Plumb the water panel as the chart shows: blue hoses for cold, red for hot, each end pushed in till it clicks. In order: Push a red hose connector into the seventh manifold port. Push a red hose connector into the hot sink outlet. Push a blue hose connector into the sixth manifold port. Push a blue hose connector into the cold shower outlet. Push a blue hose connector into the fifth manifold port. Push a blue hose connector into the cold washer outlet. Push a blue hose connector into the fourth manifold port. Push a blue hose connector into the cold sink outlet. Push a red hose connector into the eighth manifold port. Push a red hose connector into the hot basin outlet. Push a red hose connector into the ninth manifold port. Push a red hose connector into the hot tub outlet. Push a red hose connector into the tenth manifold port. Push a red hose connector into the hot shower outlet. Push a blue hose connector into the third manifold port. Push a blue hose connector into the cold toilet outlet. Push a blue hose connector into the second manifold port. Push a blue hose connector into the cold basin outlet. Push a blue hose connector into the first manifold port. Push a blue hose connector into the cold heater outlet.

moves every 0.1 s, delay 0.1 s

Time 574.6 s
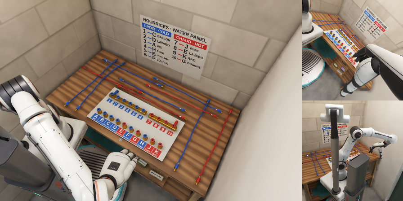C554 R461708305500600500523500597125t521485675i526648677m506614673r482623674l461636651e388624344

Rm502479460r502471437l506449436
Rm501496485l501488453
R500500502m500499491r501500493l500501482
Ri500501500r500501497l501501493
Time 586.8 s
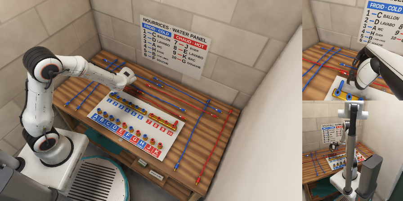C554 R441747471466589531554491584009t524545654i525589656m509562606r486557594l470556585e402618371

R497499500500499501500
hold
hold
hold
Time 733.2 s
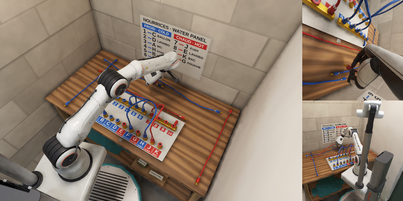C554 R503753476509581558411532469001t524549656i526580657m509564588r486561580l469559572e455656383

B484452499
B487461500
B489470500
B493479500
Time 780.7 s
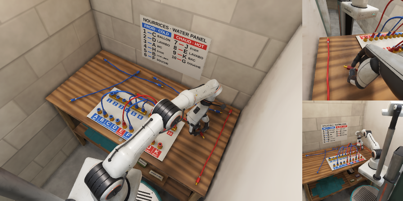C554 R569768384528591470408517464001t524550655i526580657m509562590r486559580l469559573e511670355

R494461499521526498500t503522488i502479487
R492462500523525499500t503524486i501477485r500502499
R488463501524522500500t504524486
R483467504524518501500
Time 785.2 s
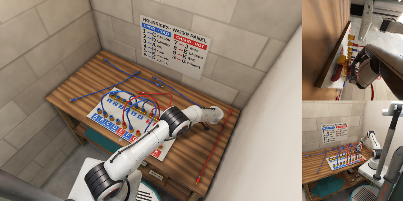C554 R517764403429544554435487425000t520551654i525582658m509564589r486561579l469559572e518672346

R499496499505500496500
R499496499
hold
hold
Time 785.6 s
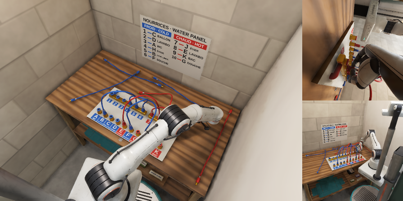C554 R517763403431544557434495425001t521551655i526581658m509564589r486561579l469559572e517667345

R499501499
R499505499
R499503499
R499500499
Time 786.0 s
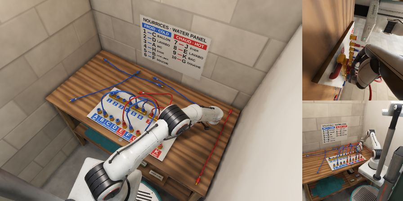C554 R517764403431544557434495425001t521551655i525581658m509564589r486561579l469559572e518667345

hold
hold
Rt505518491i504482489
R499501499t501506497i501493497
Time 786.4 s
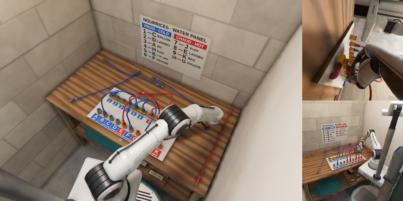C554 R517764403431544557434495425001t521551655i525581658m509564589r486561579l469559572e517667345

Rt499499500i499500500
R501503498t499498500i499501500
R502499497t500498500i499503500
R503495496t500497500i499503500
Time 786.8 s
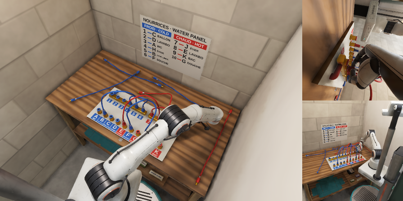C554 R517764403431544557434495425002t521550655i526582658m509564589r486561579l469559572e518667345

R507490494499501499500t501494500i499506499m500499504r500499502l500499502
R512485493497502497500t502496500i499505499m500498509r500495505l501496504
R519478495494505494500t503498500m500497511r500497508l501497507
R525472500490508492500m499499510r500499505l500499504
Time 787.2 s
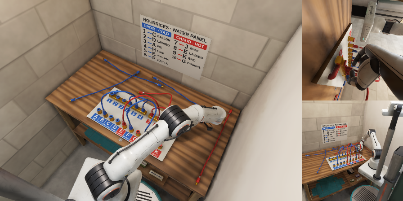C554 R521760401433547557433494426009t522545655i525588657m509563594r486559582l469557574e518665343

R529465508486513489500m499500507r500500503l500500503
R527461517483518488500m500500503r500500503l501500502
R519458526481522490500m500501502l501500502
R509460535481525494500i500499499r500500503l501500502
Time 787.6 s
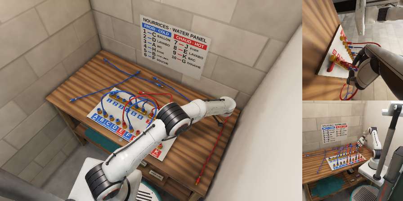C554 R534747405453568557419492442009t524545655i525589657m509561604r486557588l469556580e514654339

R495466542483526498500r500500503l500500503
R484471546485527503500r500500503
R476478548486528507500m500500501r500500503l500500502
R471486547486528510500l501500502
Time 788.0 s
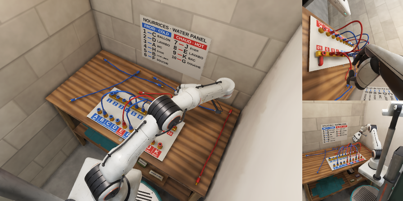C554 R535733422477585548403484481009t524545655i525589657m509562605r486557592l469556583e506646341

R469494544486527512500
R468500541485527513500
R469507537484526513500
R471512534484525512500
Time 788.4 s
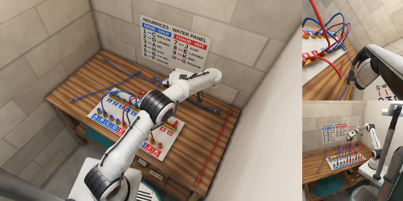C554 R522730441480592534408470527009t524545655i525589657m509561605r486557594l470556585e500644346

R474517530483525511500
R477521528482526510500
R479524525482526508500
R480527523481525506500
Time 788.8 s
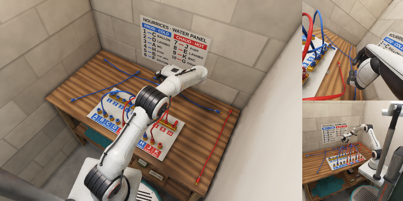C554 R510737454473595515432470567009t524545655i525589657m509561605r486557594l470556585e495645352

R479531521481526506500
R479532520482526505500
R476534517482527504500
R474537516483527505500
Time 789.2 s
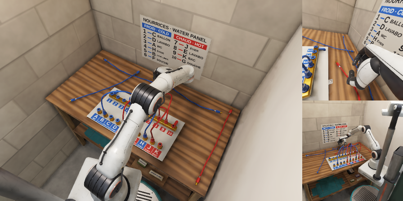C554 R501750463465594497466490594009t524545655i525589657m509561605r486557594l470556585e490648358

R473537512485525505500
R475535508488522505500
R478530504492516503500
R483523501496511502500
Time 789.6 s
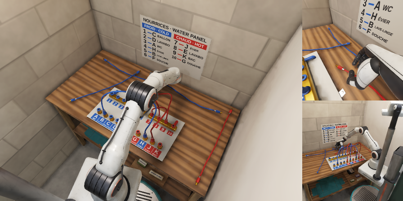C554 R490765469454588489502514599009t524545655i525589657m509561605r486557594l470556585e485651363

R488514499
R493508499500501499500
R496504499
R498501499500500500500
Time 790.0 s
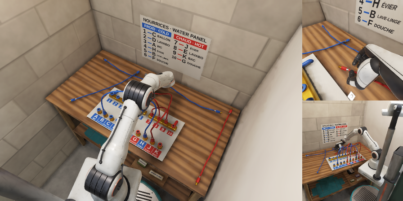C554 R484772469451587490512518598009t524545655i525589657m509561605r486557594l470556585e482653365

hold
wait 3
R500500499
R501500499
hold
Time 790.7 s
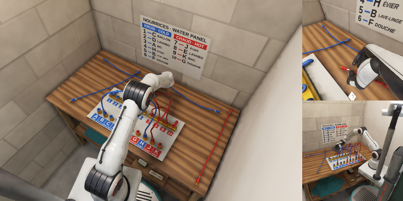C554 R484773469451587490512518598009t524545655i525589657m509561605r486557594l470556585e482653365

hold
hold
R497501499
R493503500
R489507500501500501500
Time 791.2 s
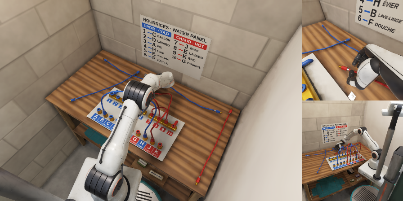C554 R484773469451587490512518598009t524545655i525589657m509561605r486557594l470556585e482653366

R486510501501500502500
R488511500
R491509500501500501500
R494507499
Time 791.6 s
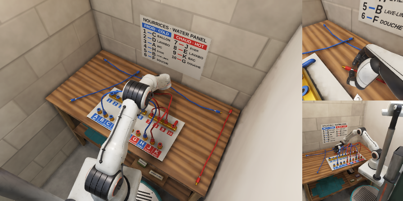C554 R478777470449586490511518598009t524545655i525589657m509561605r486557594l470556585e481655367

R496505499
R498502499
hold
hold
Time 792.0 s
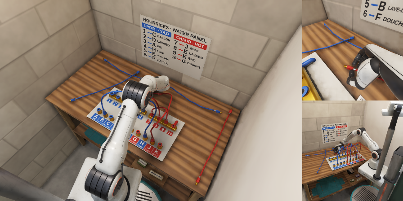C554 R477780470449585491511517598009t524545655i525589657m509561605r486557594l470556585e480656368

R499499500500500499500t500503500i500497500
R498499500499500498500t500505500i500495500
Ri501495500
R500499499t500503500i501495500
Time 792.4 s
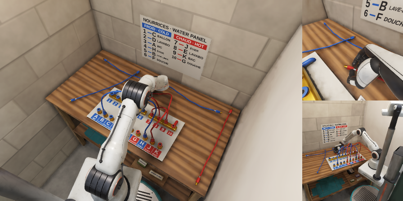C554 R476780470450586490512518598004t524548655i525586657m509561605r486557594l470556585e480656368

Rt500503500i501495500
Ri500495500
Rt500499499i500499499
Rt501507495i501492495m500500498r500500498l500500498
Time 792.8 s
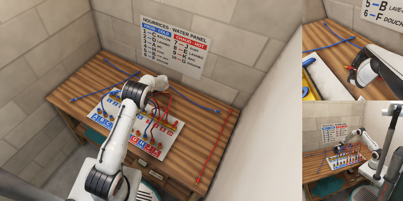C554 R476780470450586490512518598000t524550656i526582658m509561605r486557594l470556585e480655368

Rt502516491i503484491m500499495r500500496l500500496
Rt503523487i504479487r500500496l501500496
Rm500500495r500500496l501501496
R500497499t503520490i503482490m500500495r500500496l501501496
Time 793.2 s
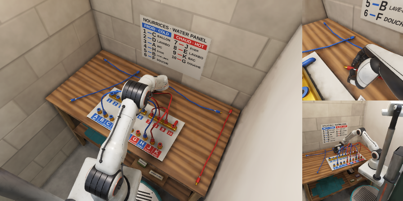C554 R476780470450586490512518598000t524550655i527581657m509561601r486557590l470556581e480656368

R500494499t503516493i501486493m500500496r500500496
R502489498t502512495i500490495m500500496r500501496l500501497
R507483497501501500500m500500496r499501496l500501497
R515475495m500500496r499501496l500501497
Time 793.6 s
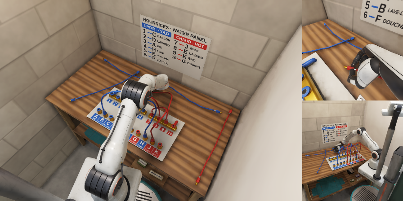C554 R477777470450586490512518598000t524550655i526581657m509561595r486558585l470557576e479654367

R524469491502502501500i502489494m500501496r499501496l500501497
R533465486502503502500t502513494i502488494
R541463481502503502500m500502498r500502498l500501498
R543464477502503502500t503515492i503486492m500502499r500502499
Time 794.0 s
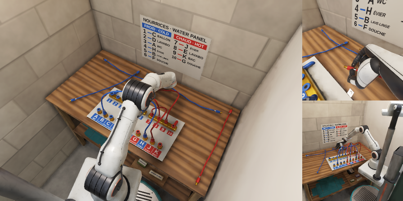C554 R489763466449586496516515598001t524550655i526581657m509562590r486558580l469559573e482647361

R545465472502503502500t503517491i503484490r500502499
R543467468502503502500t503520490i504482489
R541470464502502501500t503522489i504480488
R539471461503498499500t504524487i504478486r499501500
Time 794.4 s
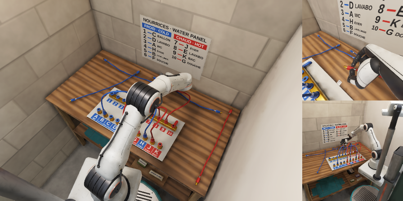C554 R508749454447585502521511597000t524551655i529581657m509564589r486560579l469559572e488639350

R534474460504493495500
R530477458505488491500
R526479456508482486500
R522482455510478482500
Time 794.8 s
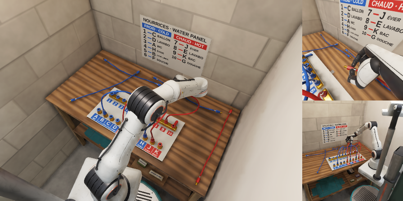C554 R524738437456590504510500600001t524550656i526581657m509564589r485561580l469559572e491631338

R517486455510475481500
R513489454510474480500
R510491452510473480500
R507493451510473481500
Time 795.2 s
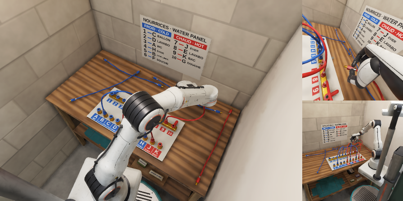C554 R533733418483598510472486595001t524550656i526581657m509564589r485561580l469559572e489624327

R504496449511473481500
R500500448512473481500
R495503449512474481500
R491506452512474483500
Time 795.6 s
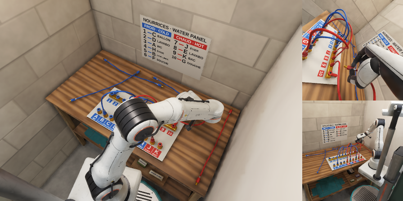C554 R536731397506596527433483573001t524550656i526581657m509564589r485561580l469559572e485619316

R487509453513474484500
R482513454515475485500
R477516459516477486500
R472520463518477488500
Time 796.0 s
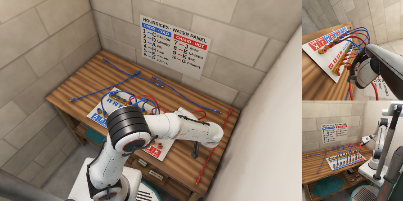C554 R531735378514583553409490540001t524550656i526581657m509564589r485561580l469559572e481615308

R466523467520478489500
R463525474520481492500
R463526482519483494500
R468525491516487496500
